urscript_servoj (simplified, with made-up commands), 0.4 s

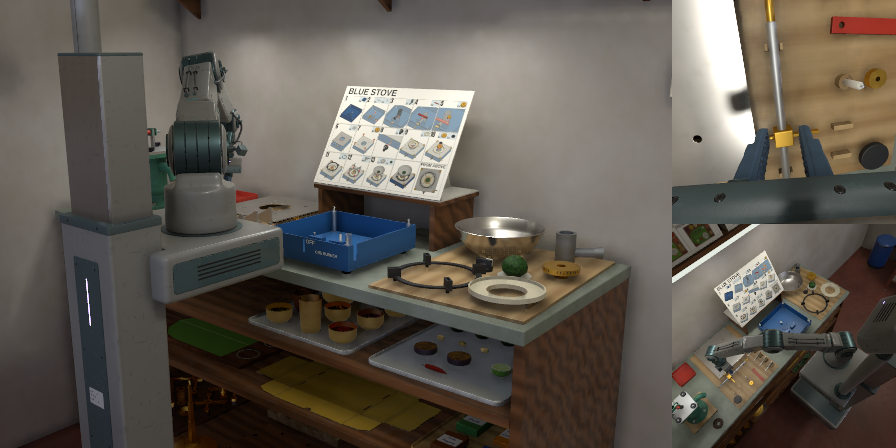R joints -50 64 -12 57 17 67 126, 511 473 80, -15 -1 -99, -99 -1 15, 30. Torso joints 517. Base. Camera -882 -1181 508, 74 64 -23, 65 -76 0
servoj([-0.8682, 1.1126, -0.2007, 0.9957, 0.3000, 1.1724, 2.1966])
rq_move(185)
set_torso([0.517])
set_base([0.000, 0.000, 0.0000])

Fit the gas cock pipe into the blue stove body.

servoj([-0.8700, 1.1602, -0.1946, 1.0002, 0.3085, 1.1174, 2.1980])
